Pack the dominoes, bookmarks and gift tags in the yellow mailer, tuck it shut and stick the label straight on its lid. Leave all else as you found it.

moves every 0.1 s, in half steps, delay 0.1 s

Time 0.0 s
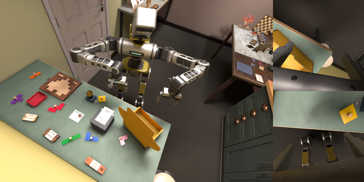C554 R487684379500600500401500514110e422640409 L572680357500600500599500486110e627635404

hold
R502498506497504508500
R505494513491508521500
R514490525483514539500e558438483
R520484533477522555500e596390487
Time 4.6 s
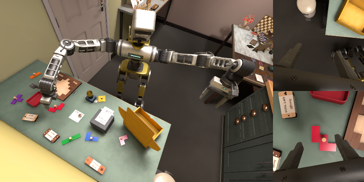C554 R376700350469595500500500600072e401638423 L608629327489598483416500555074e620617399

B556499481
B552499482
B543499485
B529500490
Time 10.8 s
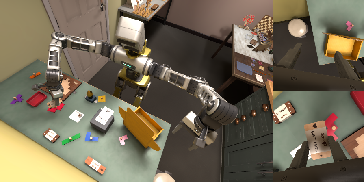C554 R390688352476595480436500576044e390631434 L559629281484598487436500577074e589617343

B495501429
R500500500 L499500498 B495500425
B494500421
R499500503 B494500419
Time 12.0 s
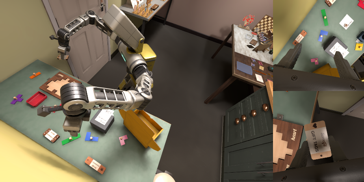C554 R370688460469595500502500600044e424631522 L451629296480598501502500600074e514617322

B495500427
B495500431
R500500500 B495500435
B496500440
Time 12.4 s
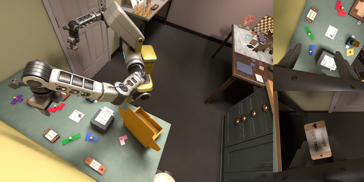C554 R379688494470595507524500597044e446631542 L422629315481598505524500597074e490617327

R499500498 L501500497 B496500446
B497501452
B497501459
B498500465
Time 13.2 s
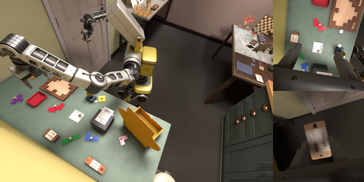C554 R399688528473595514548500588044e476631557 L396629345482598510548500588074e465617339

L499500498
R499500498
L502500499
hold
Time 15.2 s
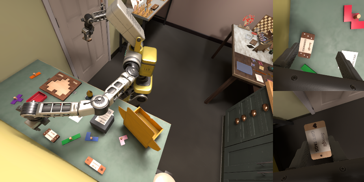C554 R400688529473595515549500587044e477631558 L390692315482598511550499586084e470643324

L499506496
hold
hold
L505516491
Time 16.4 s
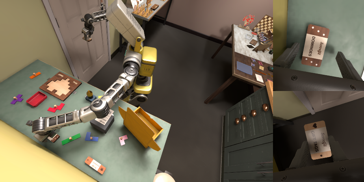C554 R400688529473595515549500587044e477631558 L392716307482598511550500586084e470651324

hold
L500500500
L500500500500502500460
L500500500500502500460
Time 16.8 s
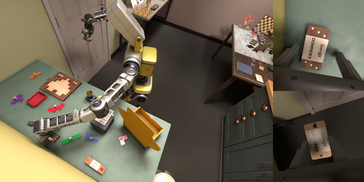C554 R400688529473595515549500587044e477631558 L392717307482598511550500586084e469652324

L500500500500500500464
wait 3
L500500500500500500495
hold
hold
R506498476 L502478506
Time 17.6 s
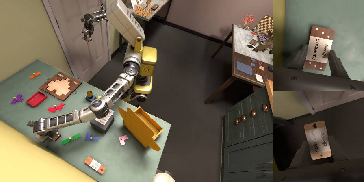C554 R400688529473595515549500587044e477631558 L392718307482598511551500586046e469652324

R512498450 L504452511
R518496422 L507430517
R521496401 L508418520
R526496386 L506408532
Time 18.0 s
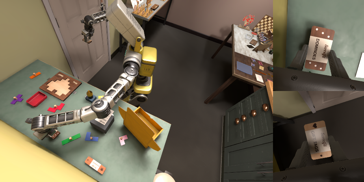C554 R402687519473595515549500587044e474629555 L392709309482598511551500586046e472649323

R528498381e458472444 L507402545e514468497
R527496379 L506398553
R528496381 L508394557500498500500
R527496379 L507392560
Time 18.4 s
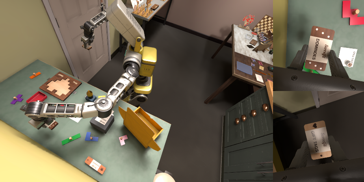C554 R408687494473595515549500587044e465624543 L394688318482598511551500586046e475643322

R528496381 L507390560
R526496388e465484413 L505392561
R524498398e474484418 L506392558501498497500
R517498420 L506392558
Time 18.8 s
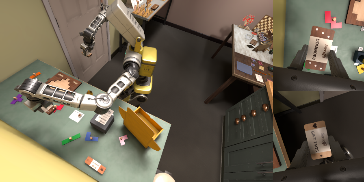C554 R413686468473595515549500587044e456620525 L396664330481598510550500587046e473636324

R513498445 L506392558
R507500474 L506398558
R501500493 L506408552
L503428540e493452535
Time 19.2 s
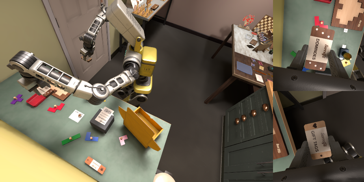C554 R416686455473595515549500587044e453619515 L397641343482598510549500587046e468625331

L502452527e500458526
L503476512501498502500e503478512
hold
L499500498500500500500
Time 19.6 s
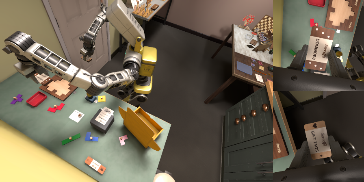C554 R416686455473595515549500587044e453619515 L398629349482598510548500587046e467617337

hold
hold
B499500501
B494500508
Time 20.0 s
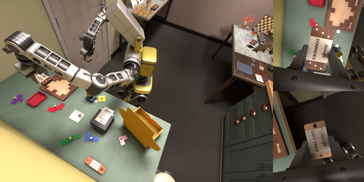C554 R416686455473595515549500587044e453619515 L398629349482598510548500587046e467617337

B485500522
R503498497 B474499537
L507498497 B464498551
L506498498 B457498561
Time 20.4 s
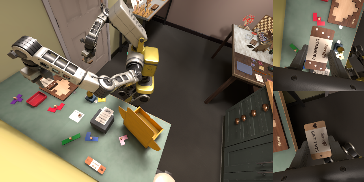C554 R421686448472595513543500590044e454620510 L409630341482598509543500590046e479617333

R502498499 L504498499 B452497568
B450497571
B451497570
B454497565
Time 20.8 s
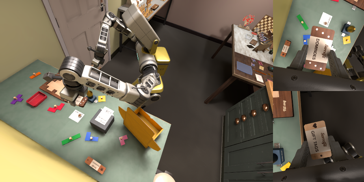C554 R442686428470595508525500597044e463619494 L452630320480598506524500597046e522617326

B460497557
B468498546
L496500501 B478499532
R496502501 B489500516
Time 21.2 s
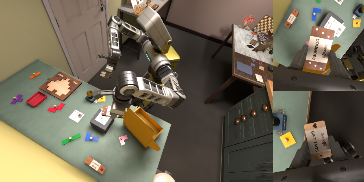C554 R465685414469595502507500600044e472619483 L493629310479598502507500600046e560617327

L494502500 B498500507
R496502501 L493502503 B501500510
B501500521
L504498499 B500500533
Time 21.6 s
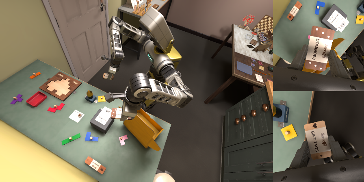C554 R468686411469595501503500600044e473619480 L500630308479598501503500600046e567617328

L505498496 B499500544
B499500553
R501500497 B500501560
L503500501 B500501567
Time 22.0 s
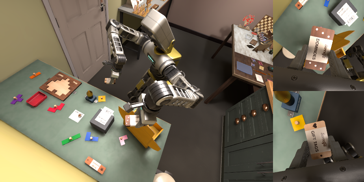C554 R474686398469595497491500600044e470619468 L519629300479598498491500600046e582617329

L502502499 B500500572
B500499576
L501498502 B500500579
B500500580
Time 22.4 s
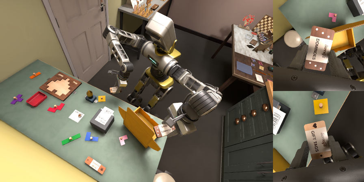C554 R487686378470595491470500595044e469620446 L552630292480598494470500595046e608618334

L502500499 B500500578
B500500575
B500500572
B500500567
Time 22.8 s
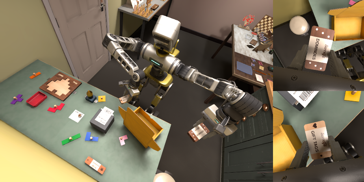C554 R506686361473595484448500586044e472620422 L589629292482598489448500586046e634617346

B500500559
L498500501 B500500551
B500500542
L497500499 B500500532
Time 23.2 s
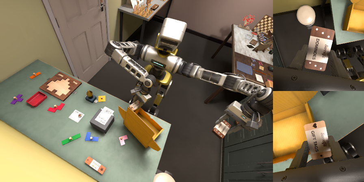C554 R523686350477595479434500575044e479620405 L617630298484598486434500575046e652618359

R498498501 B500500521
B500500510
R496500501 L496498500
hold
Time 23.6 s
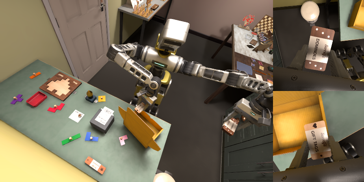C554 R530685347478595478429500570044e482619398 L628630302485598485428500570046e657617365

hold
hold
R506504476 L485518500
R510510451 L467538498
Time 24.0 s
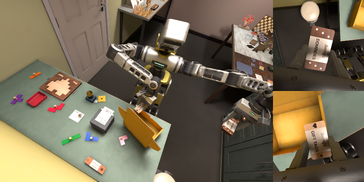C554 R529686348478595478429500570044e482619399 L627629302485598485429500570046e657617365

R516516421 L451560496
R520522406 L438574495
R519542417 L429586496
R513562441 L423590496
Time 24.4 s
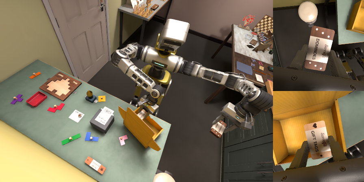C554 R532689332478595478429500570044e491625392 L617641301486598485428500570046e659622363

R505576470498500501500 L421592497
R500582489 L421592495500502500500e481516480
R499576498 L422592494
R500564500 L423590496
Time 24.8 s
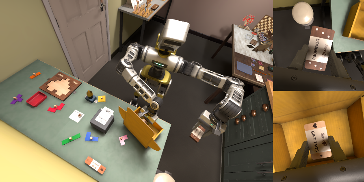C554 R534704324478595478429500570044e497635387 L600661301486598486429500570046e656627359

R501548502 L428586497
R501536502 L436576496
R501520502 L450558498
R500508500500500500510 L465540499
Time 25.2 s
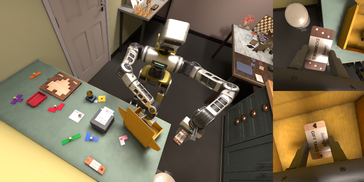C554 R534715325478595478429500570044e497641385 L585680300486598486429500570046e649631353

R500500500500500500508 L482518499
L496506500
hold
hold
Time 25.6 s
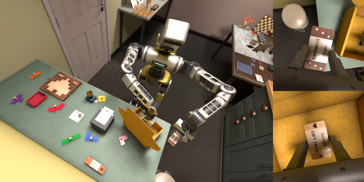C554 R534716325478595478429500570052e497642385 L580686300486598486429500570046e646633351

L502498499
hold
hold
hold
R500478500
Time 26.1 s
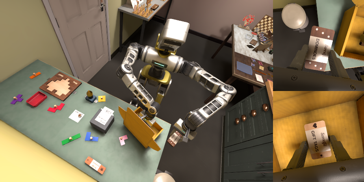C554 R534716325478595478429500570052e497642385 L580685300485598486429500570046e646633351

R500452500
R500430500
R500416500 L496500501
R498402505502504499500 L478504509
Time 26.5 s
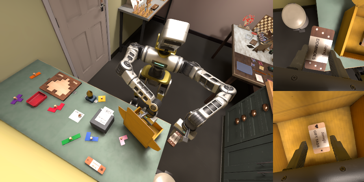C554 R534705325478595478429500570052e496637386 L580685300485598486429500570046e646633351

R493394516501510497500 L454506519
R482400542499524492500e470436532 L428510529e456488487
R469410568499536487534 L407514537500502500500
R453416577501542487500 L394516542
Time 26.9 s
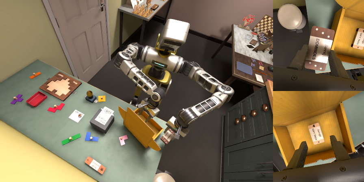C554 R531683331479596480438503578052e493625391 L568687304486598486429500570046e640632349

R439420574501546487500 L393520540
R424428563500552485500 L418538533
R410438551502558484500 L446560522
R399450538503560486500 L476578510
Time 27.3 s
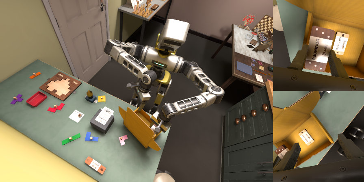C554 R517667346484598486470509595086e478615403 L549694313486598486430500571046e625632346

R391462529503560486500e441494558 L494582502
R382482513504558488500e450504548 L500572500
R380500496502558488500e460516533 L500560500498502501500
R384522480502558488500e469526514 L500548500e495516498
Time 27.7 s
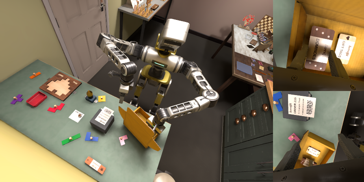C554 R493660351490599494515508599086e465615416 L547710313485598486430500571046e622639344

R391540470503558490500 L502536499
R403558461503554492500 L500518500
R413570455501546493500 L502506499502500499510
R429574453500538496500 L500500500500500500508
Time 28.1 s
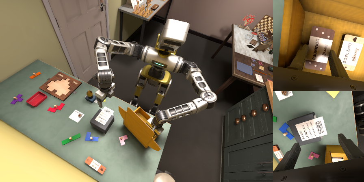C554 R471670344497600499554503584086e460621416 L547717313485598485430500571046e621642344

R446570457500534496500 L500500500
R464556465501526497500
R477540475501518497500
R490520487
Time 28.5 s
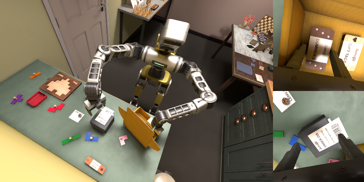C554 R460683336500600501572500570086e462631408 L547717313485598485430500571054e621642344

R499506496498502501500
hold
hold
L500480500
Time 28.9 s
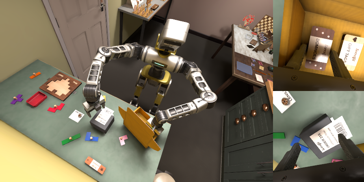C554 R459685335500600500574500568086e463632407 L547717313485598485430500571054e621642344

L500458500
L500436500
L500424500
L504410499
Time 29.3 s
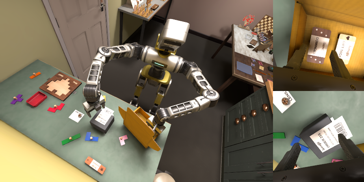C554 R459685335500600500573500568086e463632407 L547706313485598485430500571054e622639344

L511404496500506500500
L542420486501520502500
L573446473501534504500
L584468468500538504500
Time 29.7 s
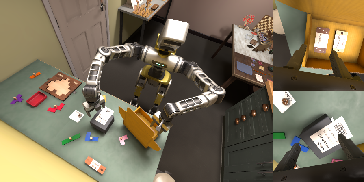C554 R459685335500600500573500568086e463632407 L553688311483598487438499578054e627632346

R500500500 L577478471499534503500e560502515
L556484480499528503500
L539490484499518503500
L520496492500510500500
